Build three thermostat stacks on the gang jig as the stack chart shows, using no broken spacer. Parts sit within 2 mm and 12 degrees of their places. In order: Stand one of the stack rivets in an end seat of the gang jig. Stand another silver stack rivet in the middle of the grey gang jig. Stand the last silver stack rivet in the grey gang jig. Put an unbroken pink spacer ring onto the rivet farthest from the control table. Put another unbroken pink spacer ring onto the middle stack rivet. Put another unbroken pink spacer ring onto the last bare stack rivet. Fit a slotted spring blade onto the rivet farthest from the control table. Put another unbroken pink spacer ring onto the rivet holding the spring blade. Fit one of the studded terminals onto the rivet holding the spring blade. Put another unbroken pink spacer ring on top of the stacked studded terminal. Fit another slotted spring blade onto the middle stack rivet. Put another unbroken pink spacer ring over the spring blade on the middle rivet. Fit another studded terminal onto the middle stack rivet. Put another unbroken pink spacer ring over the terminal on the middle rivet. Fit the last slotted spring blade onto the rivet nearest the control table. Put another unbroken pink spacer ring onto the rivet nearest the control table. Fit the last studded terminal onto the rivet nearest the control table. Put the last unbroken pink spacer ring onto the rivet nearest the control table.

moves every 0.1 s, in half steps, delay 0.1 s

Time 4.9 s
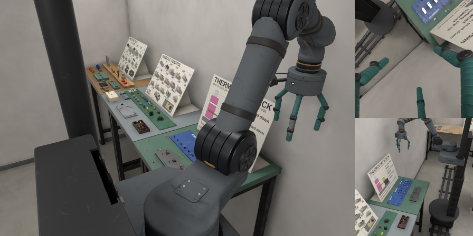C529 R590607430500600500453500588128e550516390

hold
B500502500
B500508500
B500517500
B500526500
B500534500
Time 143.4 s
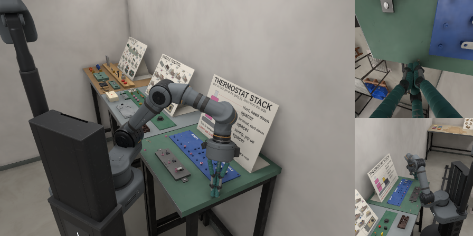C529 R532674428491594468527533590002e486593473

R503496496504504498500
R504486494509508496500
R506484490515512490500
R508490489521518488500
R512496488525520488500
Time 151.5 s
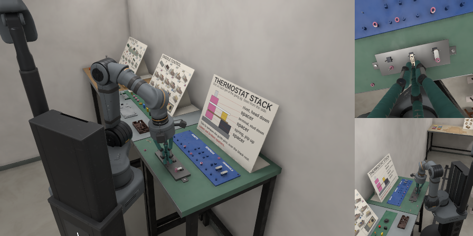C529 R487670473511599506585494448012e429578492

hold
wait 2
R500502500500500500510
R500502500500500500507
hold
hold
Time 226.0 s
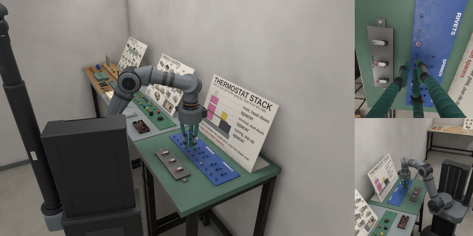C529 R511665490500600500522500598021e453587491

R510512502500482500500
hold
hold
hold
R499508498
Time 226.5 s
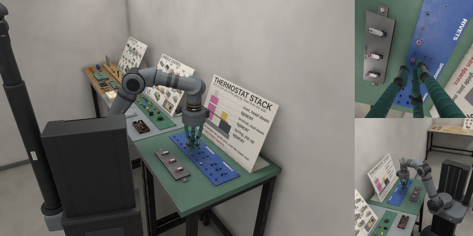C529 R514667491500600500503500600021e456588491

R499518498
R498522501
R500522500
R500518500
R500512500
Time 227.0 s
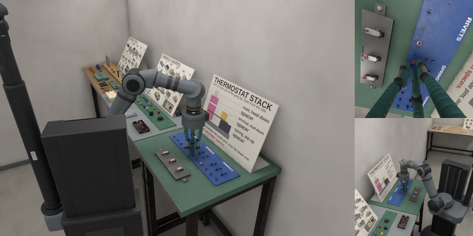C529 R514672491500600500503500600021e456588491

R500506500
Re495506498
hold
hold
R500500500500500500479
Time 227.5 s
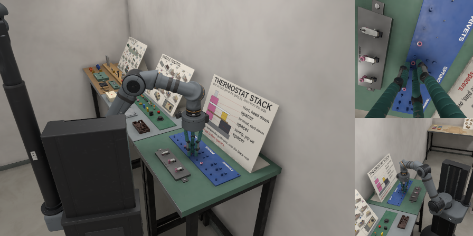C529 R514673491500600500503500600021e456589491

hold
hold
hold
hold
hold
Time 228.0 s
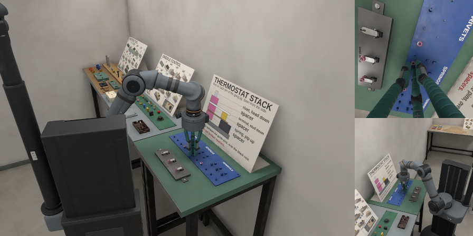C529 R514673491500600500503500600014e456589491

hold
hold
R500496500
R497480499500502500500
R496462500500508500500
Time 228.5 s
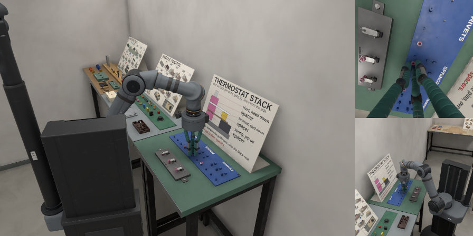C529 R514673491500600500503500600013e456589491

R484458499499530503500
R470466497496552506500
R461478497495566507500
R458488496492572506500
R458492496492572506500
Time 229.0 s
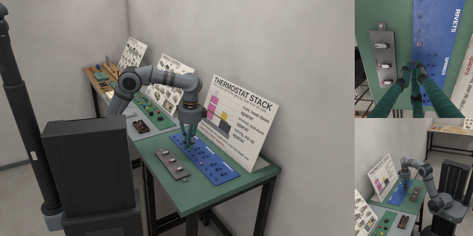C529 R508664490497600499536502593013e452586492

R459496498492572506500
R459498498489572505500
R459498498489572505500
R458498496488572503500
R460500495488572503500
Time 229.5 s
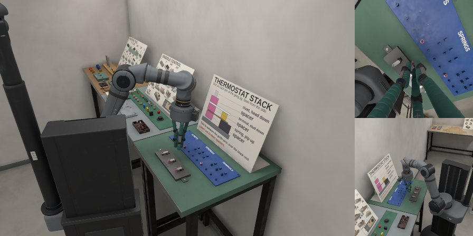C529 R497663489490599494586512549013e446584492

R458500496487572504500
R459502498484572503500e479504499
R461502497483568502500
R462504496485564501500
R470504497487556500500
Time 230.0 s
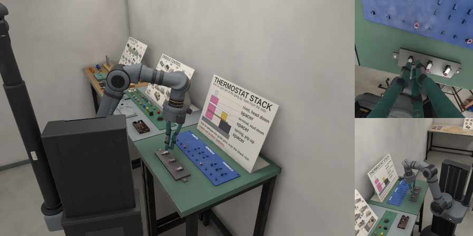C529 R486663488483598491598516485013e441584492

R475506499489546501500
R479510499492534502500
R487512500494522501500
R493508499496512500500
hold
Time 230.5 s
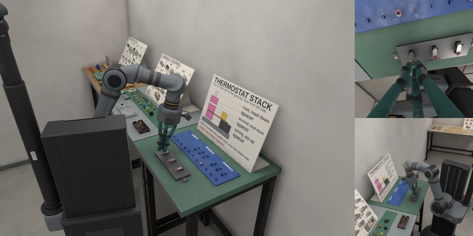C529 R480665487478597489584513448013e438584492

R500500500
hold
hold
hold
R502502499
R503504501
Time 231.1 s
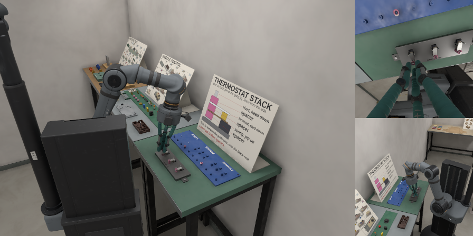C529 R480666487478597489583512446013e438584492

R500504500
R497504499
R496502497
R496502497
R496502497502500499500
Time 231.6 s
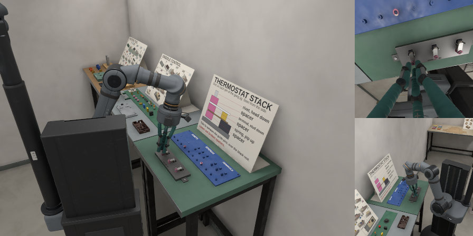C529 R479666487478597489583512446013e438584491

R495504498505500491500
R496504497509500482500
R497502499513500476500
R497502499513500476500
R500502500508500480500
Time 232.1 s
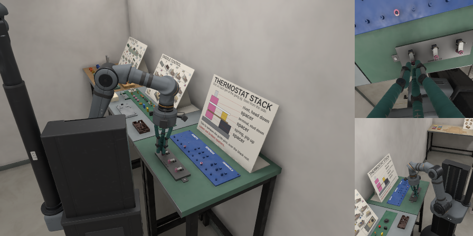C529 R479667487487599494584508447013e429582489

R500502500506500486500
R501502502
hold
hold
hold
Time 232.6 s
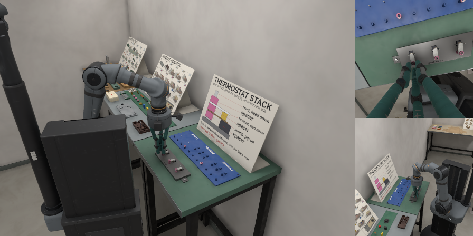C529 R479668487500600501585500447013e422580487

hold
R500504500
R500508500
hold
hold
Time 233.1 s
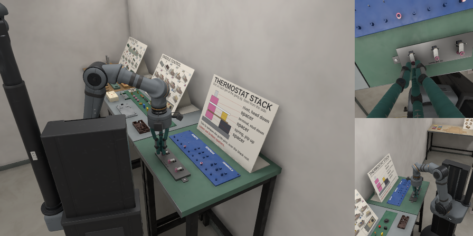C529 R479669487500600501585501447013e422580487

hold
R500500500500500500517
hold
hold
hold
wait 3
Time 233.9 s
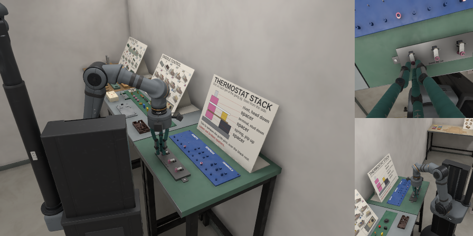C529 R479669487500600501585501447016e422580487

hold
R500492500
R500476500
R500458491
R498444479
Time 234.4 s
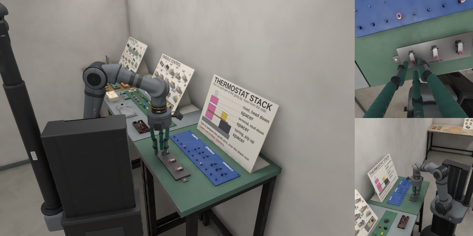C529 R479666487500600500585500447030e421580487

R497442470
R497450470
R498462477
R498472483
R499482489
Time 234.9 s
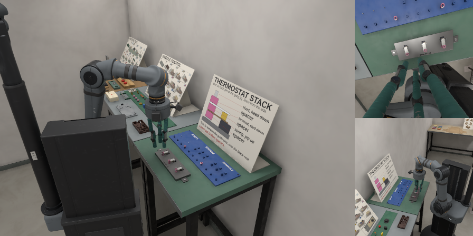C529 R478653481500600501585500447030e420579487

hold
hold
R498500501
hold
hold
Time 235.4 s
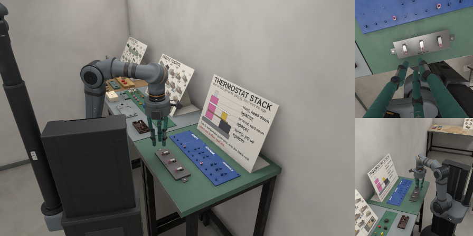C529 R478651479500600501585500447030e420579487

hold
hold
hold
hold
hold
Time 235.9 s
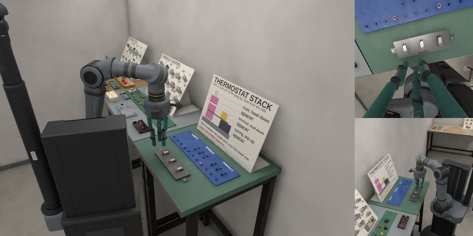C529 R478651479500600501585501447030e420579487

done
